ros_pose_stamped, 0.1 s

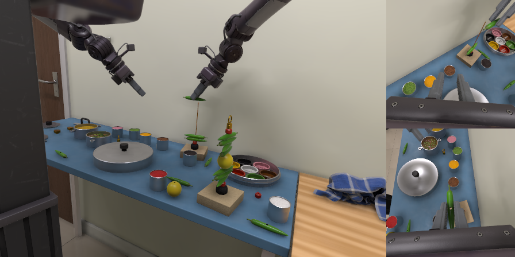R 484 -11 1071, -11 56 -82, 98 19 0, 13. L 387 181 1067, 60 -35 -72, -50 -87 0, 25. Base. Camera -233 -510 1188, 79 55 -27, 59 -81 7
right_pose: {position: {x: 0.4835, y: -0.0108, z: 1.0710}, orientation: {x: -0.606, y: -0.737, z: -0.190, w: 0.232}}
right_gripper: {position: 0.0128}
left_pose: {position: {x: 0.3866, y: 0.1815, z: 1.0667}, orientation: {x: 0.896, y: -0.241, z: 0.361, w: 0.096}}
left_gripper: {position: 0.0248}
base: {forward: 0.0000, left: 0.0000, turn_left: 0.000}

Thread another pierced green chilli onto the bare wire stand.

right_pose: {position: {x: 0.4989, y: -0.0135, z: 1.0703}, orientation: {x: -0.580, y: -0.757, z: -0.181, w: 0.238}}
right_gripper: {position: 0.0100}
left_pose: {position: {x: 0.3865, y: 0.1815, z: 1.0668}, orientation: {x: 0.896, y: -0.241, z: 0.362, w: 0.096}}
base: {forward: 0.0001, left: 0.0001, turn_left: 0.000}
